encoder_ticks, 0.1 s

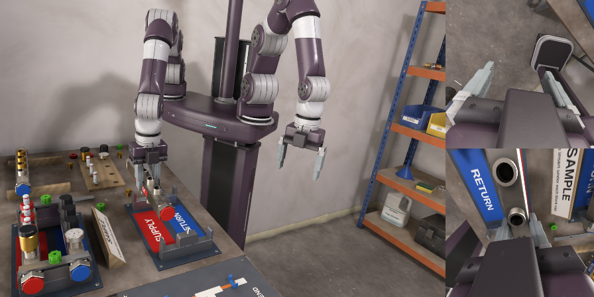R joints -32 45 14 83 0 38 -28, 448 57 138, 0 -1 -100, 87 -49 0, 36. L joints 52 7 22 122 0 29 -52, 242 417 226, 0 0 -100, 0 -100 0, 94. Torso joints 766. Base. Camera 1102 644 600, -82 -45 -36, -51 85 10
1679,2556,2208,2997,2044,2482,1732,36,2636,2130,2293,3434,2050,2382,1459,94,766,0,0,2048

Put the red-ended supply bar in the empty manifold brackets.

1647,2628,2185,2913,2049,2510,1758,25,2635,2129,2293,3435,2051,2382,1458,94,766,0,0,2048
